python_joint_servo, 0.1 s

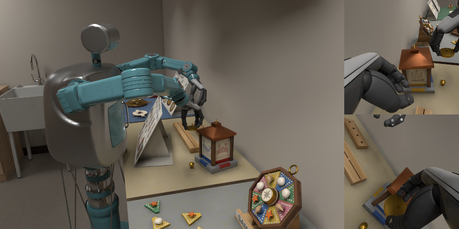R joints 114 25 -109 109 -110 48 -125, 481 0 212, 0 0 -100, 75 66 0, 43, tips 16 18 124, 21 77 126, 4 75 125. L joints 114 67 -109 103 124 -46 2, 486 223 252, -25 -43 -87, -87 50 0, 15, tips 15 -32 124, 21 -62 125, 4 -62 125. Torso joints 307. Base. Camera 566 -1136 648, -14 94 -32, 99 14 -4
right.servo_j([1.987, 0.429, -1.903, 1.907, -1.917, 0.839, -2.182])
right.gripper.move(0.043)
right.move_thumb(0.016, 0.018, 0.124)
right.move_index(0.021, 0.077, 0.126)
right.move_middle(0.004, 0.075, 0.125)
left.servo_j([1.983, 1.162, -1.905, 1.796, 2.162, -0.798, 0.040])
left.gripper.move(0.015)
left.move_thumb(0.015, -0.032, 0.124)
left.move_index(0.021, -0.062, 0.125)
left.move_middle(0.004, -0.062, 0.125)
torso.move(0.307)
base.move(0.000, 0.000, 0.000)

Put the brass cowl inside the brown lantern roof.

right.servo_j([2.038, 0.334, -1.847, 1.730, -1.759, 0.888, -2.272])
right.gripper.move(0.028)
right.move_thumb(0.017, 0.033, 0.121)
right.move_index(0.021, 0.069, 0.125)
right.move_middle(0.005, 0.070, 0.124)
left.servo_j([2.000, 1.160, -1.924, 1.796, 2.171, -0.795, 0.036])
left.move_thumb(0.015, -0.031, 0.124)
torso.move(0.306)
